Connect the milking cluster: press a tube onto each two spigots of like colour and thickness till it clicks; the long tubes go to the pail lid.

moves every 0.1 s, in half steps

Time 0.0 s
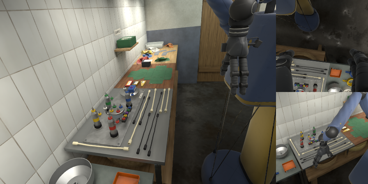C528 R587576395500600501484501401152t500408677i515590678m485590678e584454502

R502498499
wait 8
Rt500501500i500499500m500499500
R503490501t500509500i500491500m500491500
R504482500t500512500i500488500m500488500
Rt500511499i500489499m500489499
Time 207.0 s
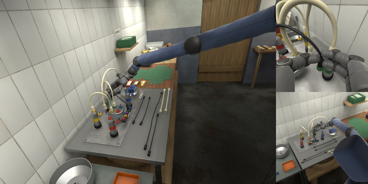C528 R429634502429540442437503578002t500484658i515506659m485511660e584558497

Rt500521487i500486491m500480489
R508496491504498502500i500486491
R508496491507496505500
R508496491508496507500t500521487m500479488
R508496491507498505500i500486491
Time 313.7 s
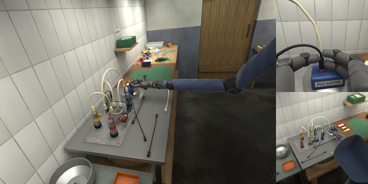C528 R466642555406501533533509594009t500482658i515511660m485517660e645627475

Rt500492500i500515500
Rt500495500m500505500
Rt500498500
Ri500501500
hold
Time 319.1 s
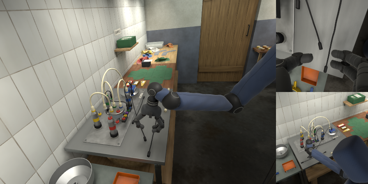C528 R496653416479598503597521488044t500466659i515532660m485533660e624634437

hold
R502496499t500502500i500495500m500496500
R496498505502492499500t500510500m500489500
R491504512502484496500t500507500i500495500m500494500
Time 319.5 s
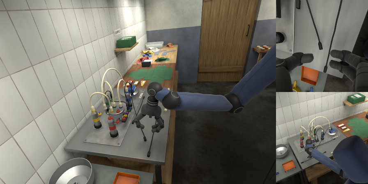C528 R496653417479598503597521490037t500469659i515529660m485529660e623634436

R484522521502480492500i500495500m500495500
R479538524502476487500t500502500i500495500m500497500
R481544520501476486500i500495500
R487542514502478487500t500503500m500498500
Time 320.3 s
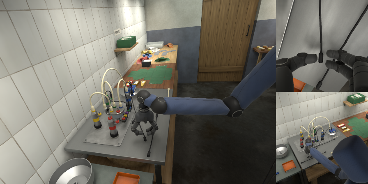C528 R490668423493600500598507516020t500477657i515520659m485520659e617633427

Rt500499501i500502501m500502501
hold
R502498499500500500500
R500508500501498493500
R497520502499498487500i500501500
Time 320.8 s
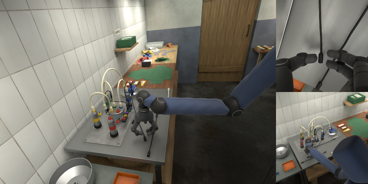C528 R490668423495600500599505516022t500477658i515521660m485521660e616633427

R497528502
R499528498
R503524498
R503516498
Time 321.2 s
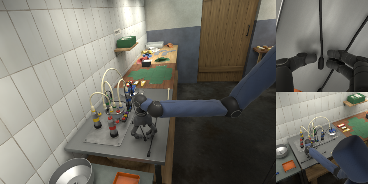C528 R489674423500600500599500517023t500476658i515522660m485521660e614632424

R503510498
R503508498t500504501i500497501m500497501
R502504499t500505501i500496501m500496501
R501502497
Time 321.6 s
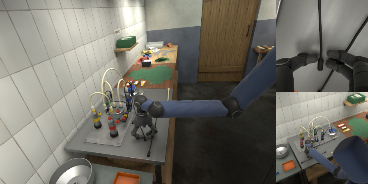C528 R490675423499600500599501517017t500479658i515519659m485519659e614632424

R501502497t500503501i500496501m500496501
R503500498t500503500i500496500m500496500
Rt500503500i500496500m500496500
R503500498t500501500i500495500m500495500
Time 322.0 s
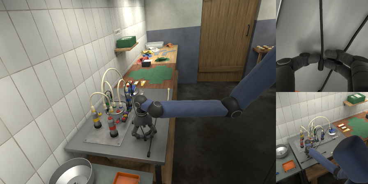C528 R489675423499600500599501517010t500483658i515515660m485516660e614632424

R502498496t500498500m500501500
Ri500496500
Ri500495500
hold
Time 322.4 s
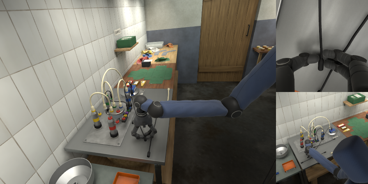C528 R489675423499600500599501517009t500482658i515511660m485516659e614632424

R503498498i500496501m500501501
Ri500496500
Ri500495500
Rt500503500i500500499m500499500
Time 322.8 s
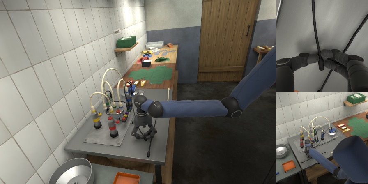C528 R489675423499600500599501517007t500481658i515505660m485516660e615632424

Rt500505499i500499499m500498500
Rt500507497i500498498m500496498
hold
Rm500496499
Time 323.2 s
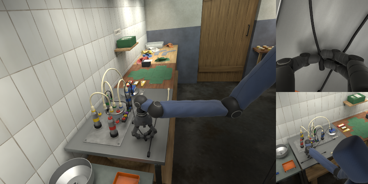C528 R489675423499600500599501517005t500484658i515506659m485516659e615632424

Rt500505498
hold
Rm500496499
hold
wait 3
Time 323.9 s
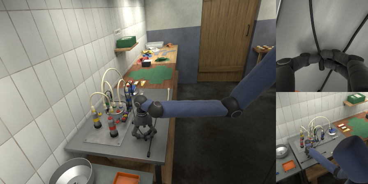C528 R489675423500600500599501517005t500484658i515506660m485516660e615632424

R503490501502496508500t500510495i500492496m500492497
R500482504504490519500t500516490i500487492m500486493
R498474513506486527500t500520487i500483490m500482491
R495470519509484532500t500518488i500485491m500484492
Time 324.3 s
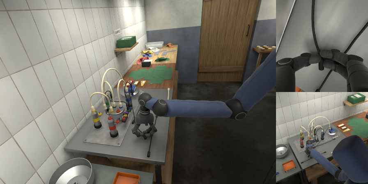C528 R488672425486599502596513524001t500485658i515504659m485514659e620635423

R490468531513480534500t500520487i500484490m500483491
R486470540517478534500i500483490
R480470546523478533500
R478470550525482532500t500521486m500483490
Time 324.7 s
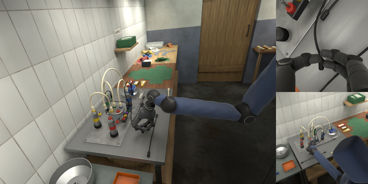C528 R484666435462592510585531542001t500486658i515504660m485514660e630640419

R477470552522490534500i500483489
R478468550517498538500m500482490e538516446
R480468546516504539500
R482468545517506538500
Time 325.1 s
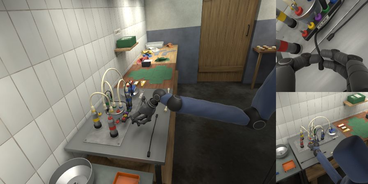C528 R478659445440578519575547547001t500486658i515504660m485514660e638643410

R480466541521508537500
R481466539524508535500
R480468534528506533500
R479466532533504530500e522506534
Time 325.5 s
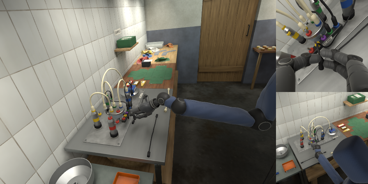C528 R473652454425557533565554553001t500486658i515504660m485514660e644645409

R480466530537504525500e513502543
R478464531540504521500e502498545
R477466529542504517500e491494540
R477468529545504511500e483492539
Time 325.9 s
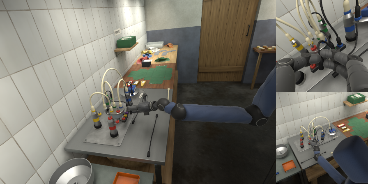C528 R468645462420534549560546566001t500486658i515504660m485514660e646645418

R475470526545506507500e470490533
R475472526544508505500t500520487i500484490m500483491
R478480522542512501500t500517490i500486492m500486493
R481488520537514500500t500514492i500489494m500489494
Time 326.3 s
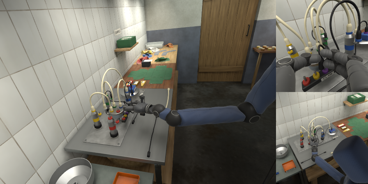C528 R462641467423515561563525573001t500486659i515504660m485514660e639643423

R485494513531516501500t500512493i500490495m500490495
R490500510524516502500t500511494i500491495m500491496
R493502504518514504500t500512493i500490494m500490495
R495502503513512502500t500511494i500491495
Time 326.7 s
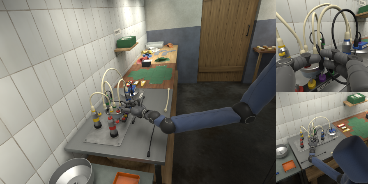C528 R460641470429504570570514570002t500485659i515505660m485514661e630640420

R498500501m500490495
R502498499503504501500
hold
hold
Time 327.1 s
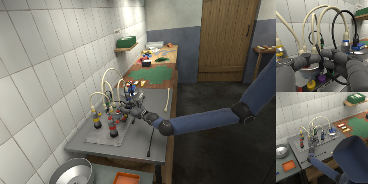C528 R460641470431501573572513568002t500485659i515505661m485514661e628639418

hold
R502498496502498496500
R503500494503498494500
R503500494505498493500
R501500495504500495500
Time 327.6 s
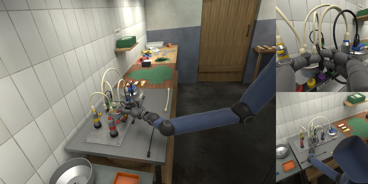C528 R460642470431502572572509569002t500485659i515505661m485514661e628640419

R502502496
R502504496e495496507
R503506498e496496509
R503506501e495496503
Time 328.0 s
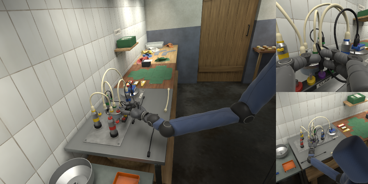C528 R460644469431502572572507569002t500485659i515505661m485514661e628639419

R502506499
R502508499
R502510499
R502510499t500513492i500489493m500489494
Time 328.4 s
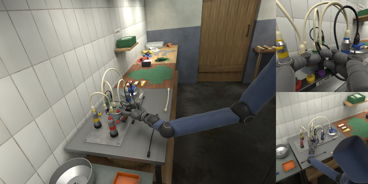C528 R460645469431502572572507569002t500485659i515505661m485514661e628639419

R502512499t500515490i500487492m500487493
R502516499t500517489i500486491m500485492
R502514499t500519488i500484490m500484491
R502516499t500521486i500483489m500482490
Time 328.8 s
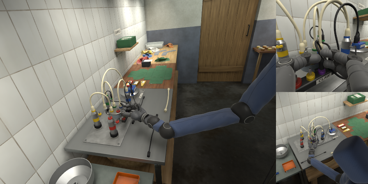C528 R460647469431502572572508569001t500485659i515504661m485514660e628639418

R502520499t500522485i500482488m500481489
R502522499t500520486i500484489m500483490
R503526501t500518488i500485490m500484491
R500522500t500516490i500487492m500486493
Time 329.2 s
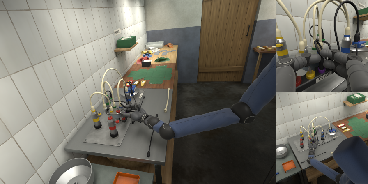C528 R460648469431502572572508569001t500486659i515504660m485514660e627639418

R502524499t500514492i500489493m500488494
R502528499t500511493i500491494m500490495
R502532499t500509495i500492496m500492497
R503536501t500507497i500494497m500493498
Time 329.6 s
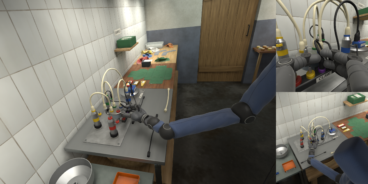C528 R460649469431502572572508569002t500485659i515505661m485515660e627639418

R503538501
R500500500
Rt500506497i500495497m500494498
Rt500505498i500496497m500495498
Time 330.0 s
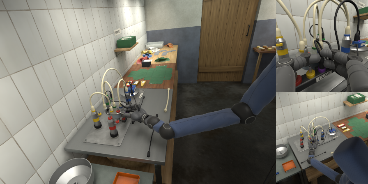C528 R460649469431503572572508569003t500485659i515505661m485515661e627639417

Rt500505498
hold
hold
R501494502
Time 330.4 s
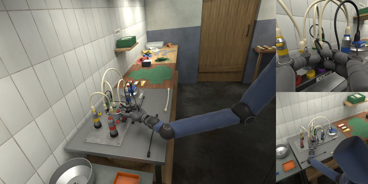C528 R460649469431503572572507569003t500485659i515506661m485515661e628639417

R501490502
R501490502
hold
hold
R503494498500500500500
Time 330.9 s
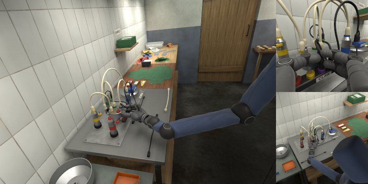C528 R460648469431503572572507569003t500485659i515505661m485515661e628639418

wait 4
Rt500507497i500494497m500494498
hold
hold
Rt500507496i500494496m500494497
R502494499t500503497i500500497m500498498
R500492500t500496499i500511498m500504498
Rt500491501i500516499m500508500
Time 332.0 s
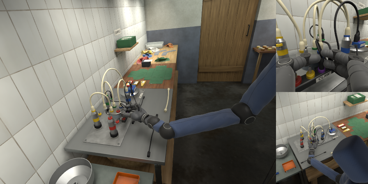C528 R460648469431503572572507569005t500484658i515508660m485515660e628639417

Rt500491501i500515500m500508500
Rt500494499
Rt500498499i500504500m500502500
Ri500501500
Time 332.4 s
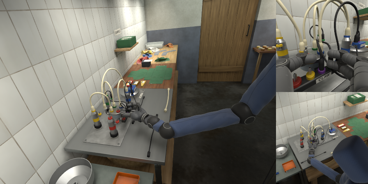C528 R460648469431503572572507569025t500475658i515523660m485523660e628639418

hold
R503496498
R505496497
R506496494
R508494491
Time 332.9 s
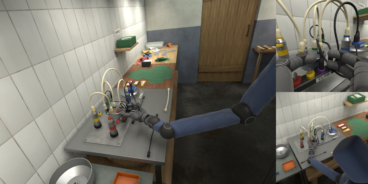C528 R460648469431503572572507569025t500475659i515523660m485523660e628640417

R513492486
R518492483
R522492478503500501500
R526492476502498499500
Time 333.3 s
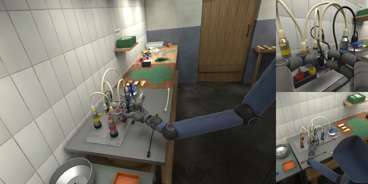C528 R464647465430502572572507569025t500475659i515523660m485523660e631641416

R522490478502496492500
R521490484504494482500
R523492487504492475500
R526492485505488468500e530506536
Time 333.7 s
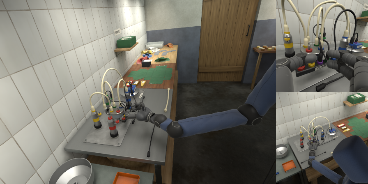C528 R468646462428511568568495573025t500475659i515523660m485523660e638643418

R529490486506484462500
R534494490507484459500
R533494493507484459500
R534496495509482460500
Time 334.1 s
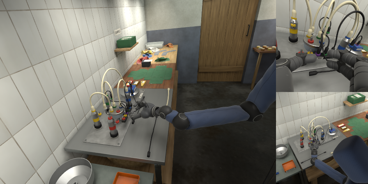C528 R475646460426529560554472580025t500475659i515523660m485523660e644644426

R531498498509482460500e515496547
R534502499507482459500t500501500i500499500m500499500e509494548
R533502502507480459500
R534504504508480461500
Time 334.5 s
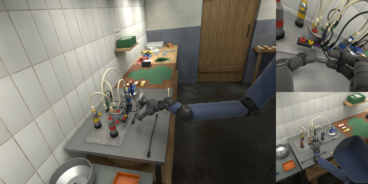C528 R482647460429547552531454583024t500476659i515522660m485522660e648643435

R533502506508480461500
R535504505506478462500e503486554
R534506508506476462500
R534508508506474462500
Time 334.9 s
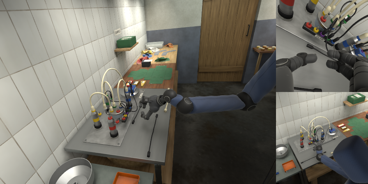C528 R489650461436563544503444583023t500476659i515522660m485522660e649641447

R535508510503474461500
R535508510502474462500
R535510510503472464500
R535510510502470467500
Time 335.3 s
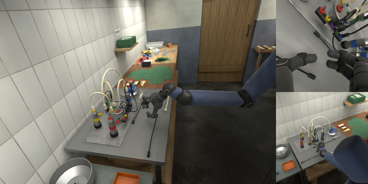C528 R496653463447577534471445579023t500476659i515522660m485522660e652639452

R536510511502468467500
R538512510500466468500
R536512511498466469500
R534514511498468469500
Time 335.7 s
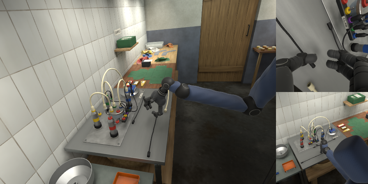C528 R504657466459588522441456567023t500476659i515522660m485522660e652644438

R530514513499468470500
R529514514498466471500
R528514512496466472500
R527514510496466472500
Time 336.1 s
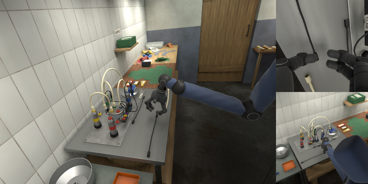C528 R510661468473596512418471550023t500476659i515522660m485522660e646644428

R525516511496466472500
R517516509495468475500
R513516506495474480500
R507514505497478483500
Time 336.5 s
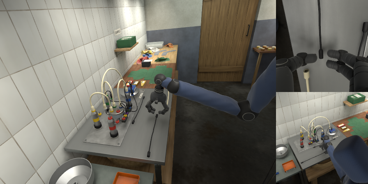C528 R514665470488599504406487531023t500476659i515522660m485522660e638642426

R506512503497482486500
R503508501497486490500
R502502499497492495500
hold
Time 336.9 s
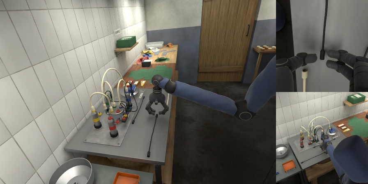C528 R514667471494600501403494523023t500476659i515522660m485522660e634641426

hold
hold
R496506493500502496500
R487520485499502489500
R486528483499502489500
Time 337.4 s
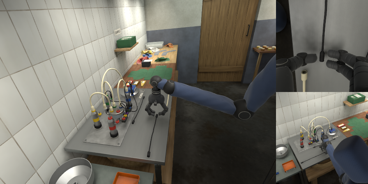C528 R513669469498600501403497523023t500476659i515522660m485522660e632640427

R494530490
R501526497
R504520500
R503512498
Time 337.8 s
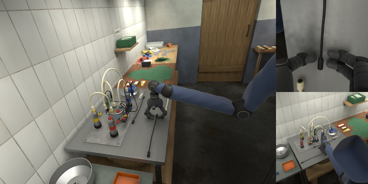C528 R512675468500600500403500524023t500476658i515522660m485522660e632640427

R503508498
R502506499t500504501i500496501m500495501
R502502499
Ri500496501
